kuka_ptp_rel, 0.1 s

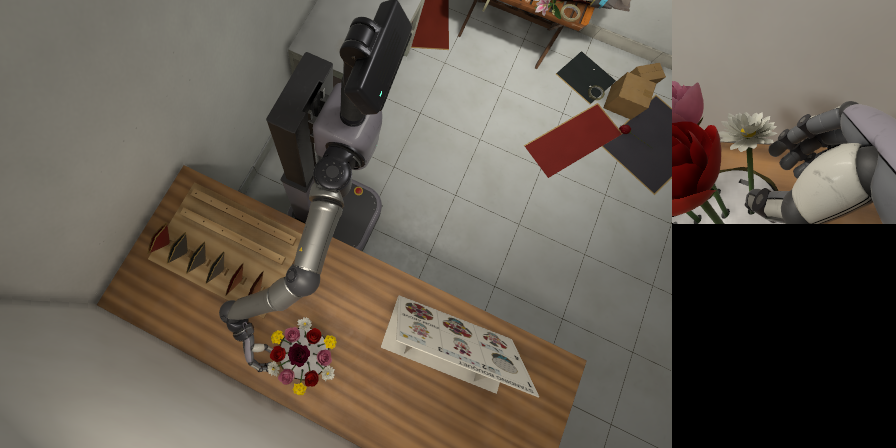R joints 92 75 -51 70 134 -87 -44, 125 -688 159, 92 11 -38, 3 -98 -21, 30, tips 13 19 105, 18 61 106, 3 61 106, -11 61 102. Torso joints 831. Base. Camera 231 -488 1427, -9 21 -97, 90 44 1

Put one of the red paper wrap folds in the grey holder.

PTP_REL {A1 -0.26, A2 -0.04, A3 -1.84, A4 0.26, A5 0.82, A6 -1.57, A7 1.12}
GRIP(32.1)
